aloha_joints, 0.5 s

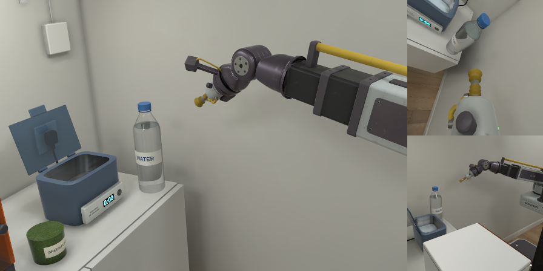R joints -72 100 51 51 0 -45 118, 280 696 265, 26 79 -56, 60 33 73, 40. Torso joints 570. Camera -569 267 529, 84 42 -34, 43 -90 -4
[-1.250, 1.750, 0.051, 0.051, 0.004, -0.777, 2.051, 1.00, 0.570]

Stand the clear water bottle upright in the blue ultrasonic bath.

[-1.297, 1.658, 0.086, 0.086, 0.000, -0.612, 2.009, 1.00, 0.570]
